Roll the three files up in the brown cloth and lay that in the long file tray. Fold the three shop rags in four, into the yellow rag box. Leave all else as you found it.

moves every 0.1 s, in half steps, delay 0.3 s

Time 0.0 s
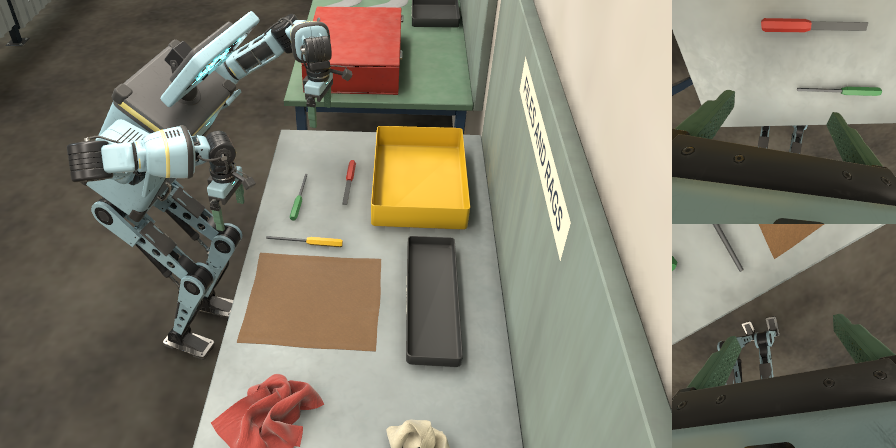C541 R430793594501600501466501406110e356730571 L489770682501600500466500406110e464736753

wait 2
B501498501
B502495501
B503492502
B503490502
B504488503
B505486504
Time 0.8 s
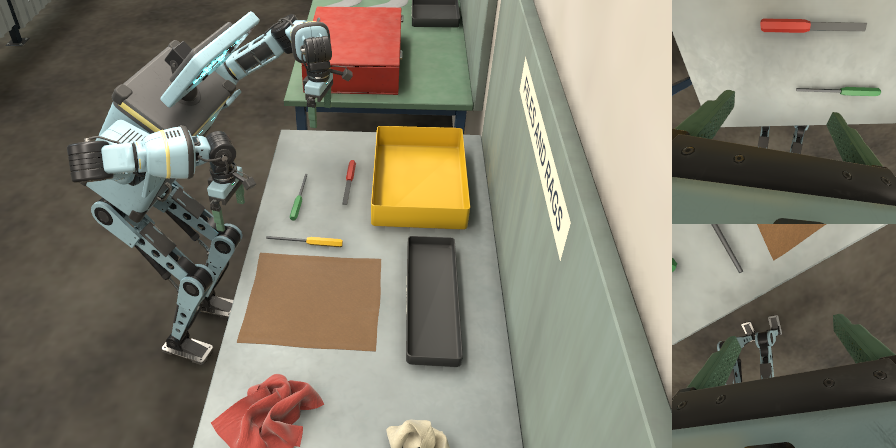C541 R430793593501600501467501406110e357730569 L489770681501600500466500406110e464736751

B506483505
B507481505
B508479505
B508477505
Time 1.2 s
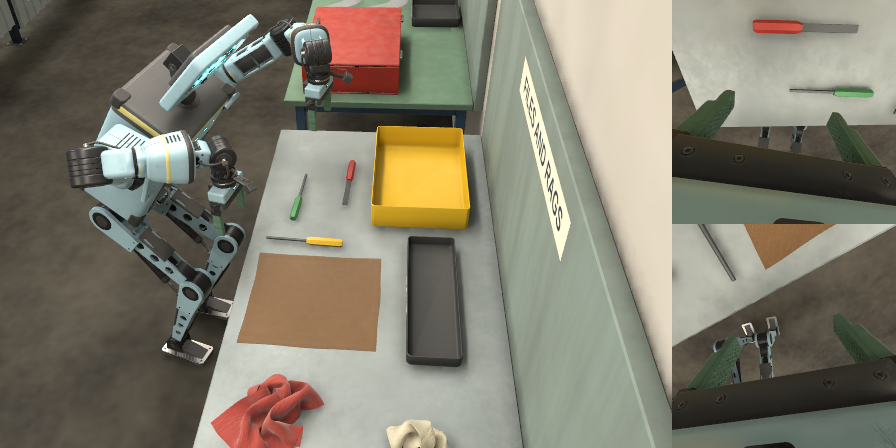C541 R431793587501600500468501405110e358730563 L489770676501600500467500405110e464736746

B509476506
B510474507
B510472508
B511470508
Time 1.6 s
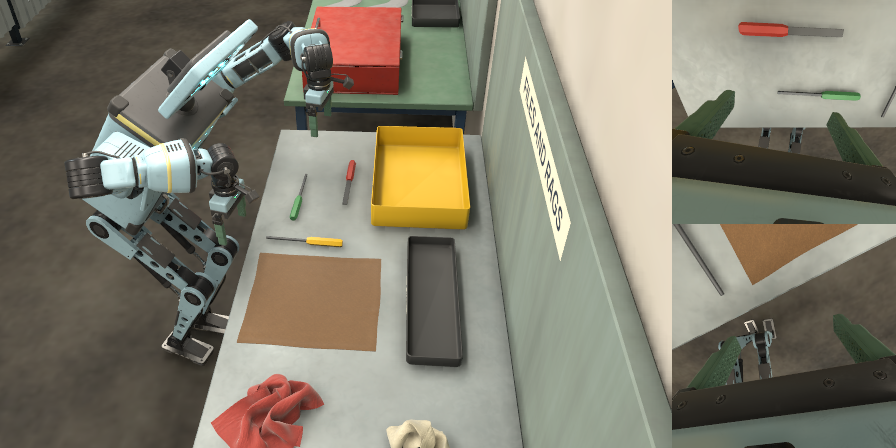C541 R434793578501600501469501405110e361730552 L490770667501600500469500405110e463736737

B512468508
B512467508
B512466509
B513465509
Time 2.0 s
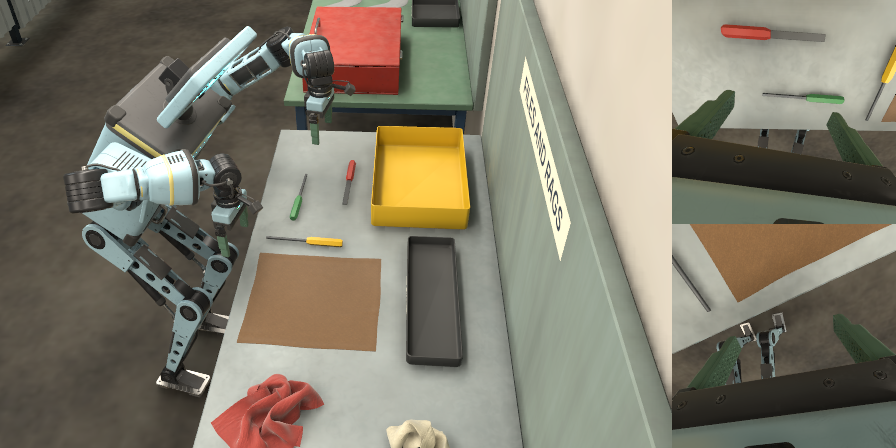C541 R437793566501600501472501404110e365730538 L491770657501600500471500404110e463736726

B513463509
B513463510
B514462510
B515462510
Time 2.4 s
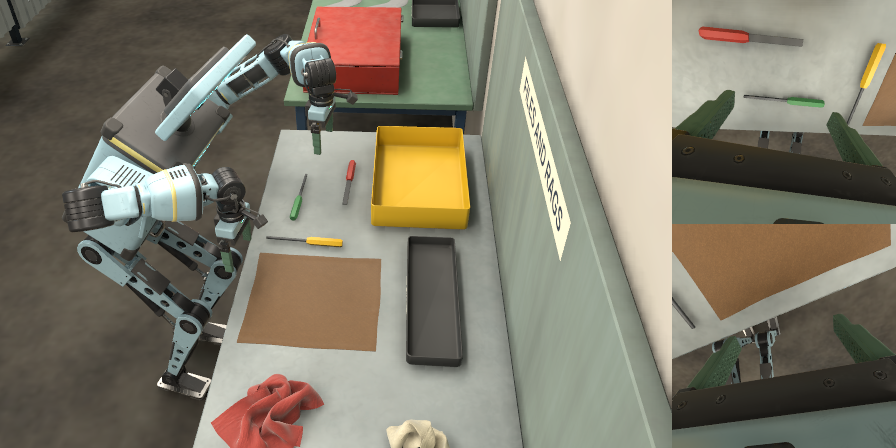C541 R441793551501600501474501403110e369730522 L493770644501600500474500403110e462736712

B515461510
B514461510
B514461510
B514460510
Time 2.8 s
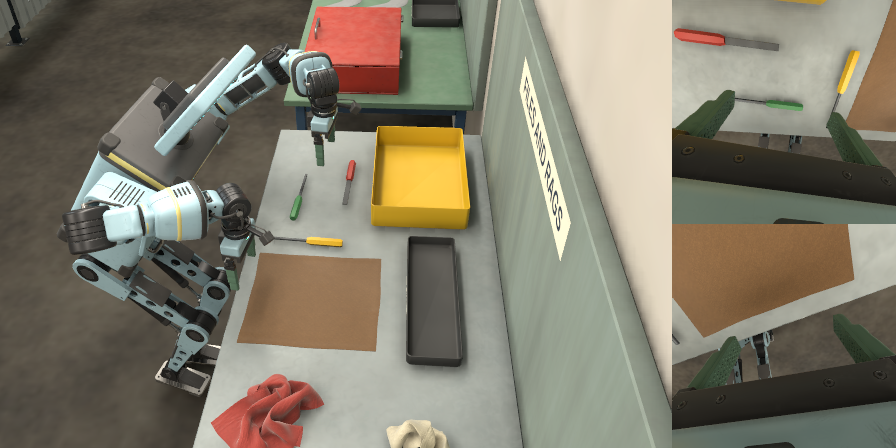C541 R446793536500600501477501403110e375730505 L495770630501600500477500403110e462736698

B514460510
B514461510
B515462510
B514462510
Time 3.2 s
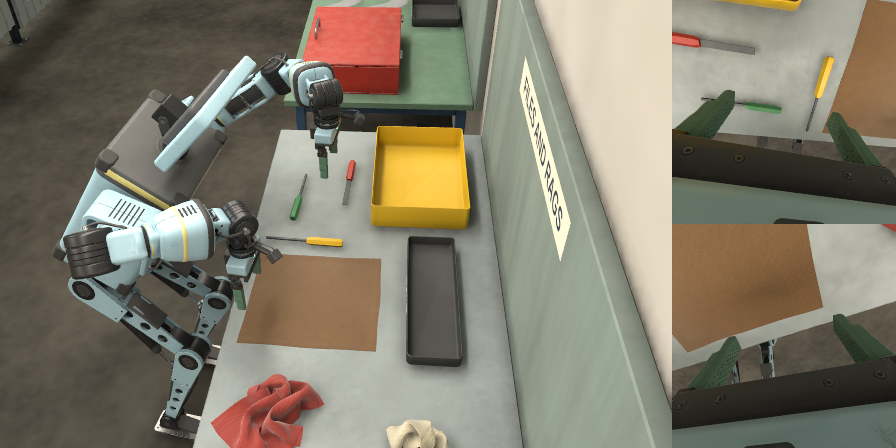C541 R451793520500600501480501402110e382730487 L497770616501600500480500402110e463736682

B514463510
B513463510
B513464509
B513466508
